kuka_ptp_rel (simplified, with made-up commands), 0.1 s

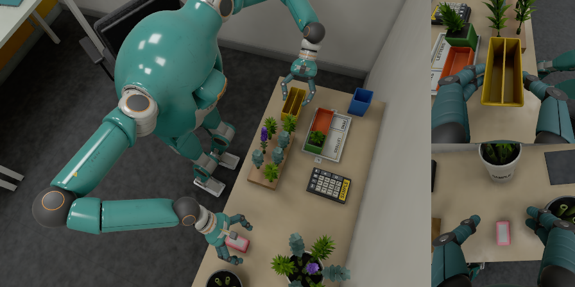R joints 94 112 -95 131 -120 37 -36, 461 -393 922, 59 6 -80, 9 -100 0, 80, tips 0 -49 145, 12 48 146, -12 48 146. L joints 37 72 -24 122 -78 58 -133, 398 156 886, 8 -71 -70, -99 -10 -1, 53, tips 0 36 145, 12 -34 147, -12 -35 147. Torso joints 441. Base. Camera 565 -467 1854, -32 31 -89, 86 48 -14

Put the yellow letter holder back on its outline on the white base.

R: PTP_REL {A1 0.01, A2 -0.05, A3 0.01, A4 -0.02, A5 0.01, A6 0.03, A7 0.01}
R: GRIP(79.7)
L: PTP_REL {A1 3.27, A2 -0.97, A3 -0.23, A4 -3.01, A5 1.28, A6 2.36, A7 -0.36}
L: GRIP(38.6)
